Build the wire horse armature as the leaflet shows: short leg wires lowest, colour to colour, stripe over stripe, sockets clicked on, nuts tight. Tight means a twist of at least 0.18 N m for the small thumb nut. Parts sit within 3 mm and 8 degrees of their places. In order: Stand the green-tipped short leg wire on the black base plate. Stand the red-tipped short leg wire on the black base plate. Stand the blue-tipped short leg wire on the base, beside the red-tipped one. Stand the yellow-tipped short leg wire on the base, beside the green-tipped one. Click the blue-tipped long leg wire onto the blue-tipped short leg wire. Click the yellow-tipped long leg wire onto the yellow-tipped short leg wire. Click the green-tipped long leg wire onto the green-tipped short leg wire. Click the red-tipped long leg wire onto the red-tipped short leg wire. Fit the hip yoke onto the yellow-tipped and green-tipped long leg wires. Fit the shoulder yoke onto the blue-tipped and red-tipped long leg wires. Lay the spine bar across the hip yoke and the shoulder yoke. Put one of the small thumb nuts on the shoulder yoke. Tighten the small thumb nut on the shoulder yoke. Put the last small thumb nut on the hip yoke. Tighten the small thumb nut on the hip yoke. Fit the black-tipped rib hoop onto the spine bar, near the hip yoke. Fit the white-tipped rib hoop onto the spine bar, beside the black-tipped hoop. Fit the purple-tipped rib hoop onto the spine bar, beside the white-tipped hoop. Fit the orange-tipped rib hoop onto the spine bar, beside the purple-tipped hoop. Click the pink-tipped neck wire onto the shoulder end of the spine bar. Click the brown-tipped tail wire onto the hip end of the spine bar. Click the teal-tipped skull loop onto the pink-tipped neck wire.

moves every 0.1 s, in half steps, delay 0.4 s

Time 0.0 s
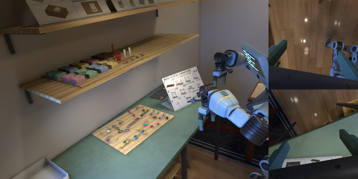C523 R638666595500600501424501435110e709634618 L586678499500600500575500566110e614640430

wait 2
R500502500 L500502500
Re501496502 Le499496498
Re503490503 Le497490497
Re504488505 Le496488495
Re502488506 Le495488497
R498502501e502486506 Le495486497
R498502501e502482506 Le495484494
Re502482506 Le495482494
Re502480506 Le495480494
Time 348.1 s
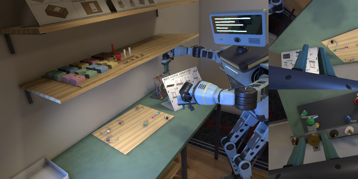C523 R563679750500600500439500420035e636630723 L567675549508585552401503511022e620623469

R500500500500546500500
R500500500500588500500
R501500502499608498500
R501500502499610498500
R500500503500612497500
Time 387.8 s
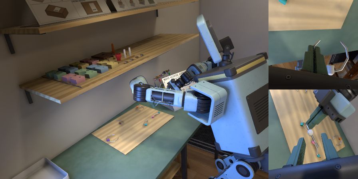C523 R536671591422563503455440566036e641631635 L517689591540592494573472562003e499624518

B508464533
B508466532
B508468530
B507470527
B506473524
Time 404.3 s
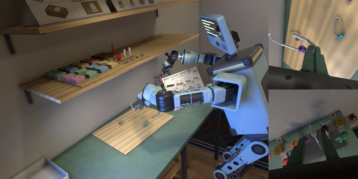C523 R554669730460576551578500562036e650638680 L490688589460584537566554449003e528630494

R496498493495498507500 L553476542529484479500
R492496484489498515500 L551474540529484479500
R490494475482496522500 L549478537528486477500
R487490469479496528500 L545476538526486478500
R488488466479496531500 L543476537526486478500
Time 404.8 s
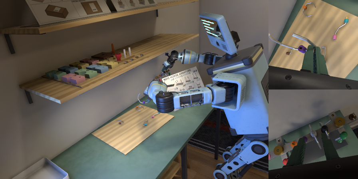C523 R554669730460576551578500562036e650638680 L506681602469578554582551474003e528631496

R486488465477496532500 L543476537528486477500
R487486469476496530500 L539476535529484479500
R489486470474496529500 L541476534529484479500e500520513
R491486471472498526500 L542476535526486478500
R497484474471500524500 L542474535526486478500
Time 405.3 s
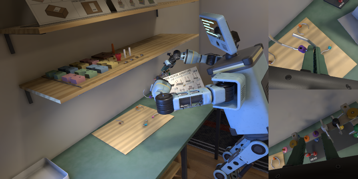C523 R551667723443573538574526563036e656642682 L519675613475568569593537498003e528635498

R501480479468502521500 L543472537528484477500
R503482482466502518500 L543472537528484477500
R505478488465502514500 L545470538529486479500
R510480490463502512500 L546470540529486479500
R514478486463504512500 L549468540528484477500
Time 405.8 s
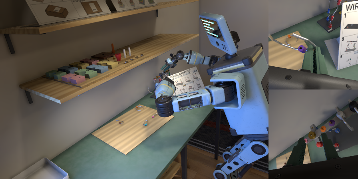C523 R549663716426564521563555555036e662647684 L529669622476555580597518516003e528642502

R522480479463504512500 L550466542528484477500e517546556
R531478472465502514500 L551464543528486480500e524544561
R540478464466502515500 L553464542528486480500e531550565
R551476452466500518500 L556464542529484479500e537550570
R561478439466500518500 L556464542529484479500
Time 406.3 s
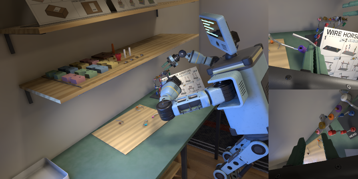C523 R551657711417556502554579528036e666650684 L543660633474536589594488532003e531655513

R565470428466498512500 L555460545529484479500
R563470417467496504500 L554464544528486477500
R556466407468494493500 L556464542529486479500e559534578
R550466404470492483500 L553464542528486480500e564526577
R539470416476490481500 L548468536524488482500e562520566
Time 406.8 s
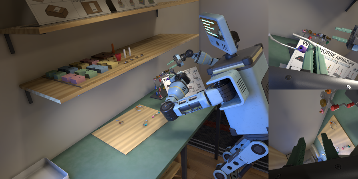C523 R561652702411543489543590502036e682656685 L556652644467520592585464538003e539667531

R529476432482490481500 L538472531520490486500e553512552
R521484449486492486500 L528484521514492489500e541508537
R515490464490496490500 L519488513509494492500
R508494481 L509494508
R502496493499498498500
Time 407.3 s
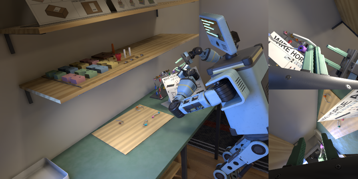C523 R578642677414542472549584477036e694653686 L571641656456502590569437535003e555676551

L500500500
R498500501
R497502500
R488508492496498495500
R474516485494496492500
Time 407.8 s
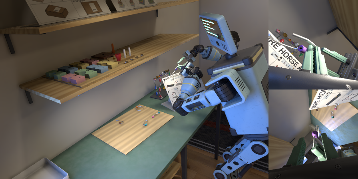C523 R582640669418547466556578472036e694651687 L576638660452498588564431533003e562677557

R465522480494496492500
R462524479
R472518484499498498500
R481512490
R489506496
